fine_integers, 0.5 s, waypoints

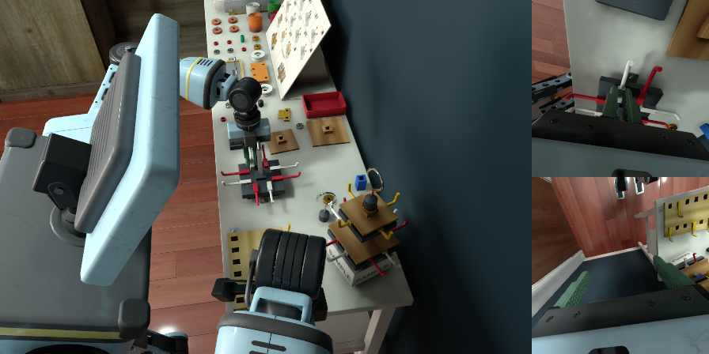R 388 -189 1182, 0 0 -100, 0 100 0, 110. L 382 438 905, 0 -17 -98, 100 0 0, 11. Base. Camera 342 -451 1837, 6 66 -75, 99 -13 -3
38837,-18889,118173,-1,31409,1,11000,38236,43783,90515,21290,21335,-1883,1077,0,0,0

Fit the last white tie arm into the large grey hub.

38840,-18896,118173,-4,31409,-4,11000,38236,43783,90315,21310,21291,-1851,2277,18,-58,-5
